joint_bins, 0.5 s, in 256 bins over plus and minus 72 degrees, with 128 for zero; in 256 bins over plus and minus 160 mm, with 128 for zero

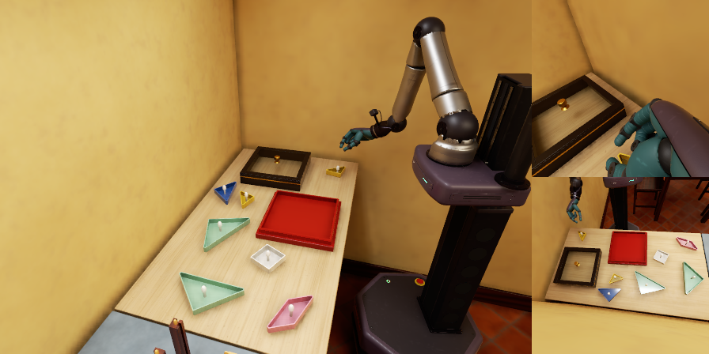R joints 77 46 5 127 -53 -49 67, 347 -325 157, 68 29 -67, 37 -93 -3, 7, tips 16 31 123, 16 62 124, 6 44 73, -10 40 65, -22 39 59. Torso joints 756. Base. Camera 603 1034 834, 6 -85 -52, -100 -5 -2

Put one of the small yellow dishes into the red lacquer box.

117 142 120 116 143 135 109 43 127 121 130 127 134 130 128 128 129 128 128 129 128 128 128 128 128 128 128
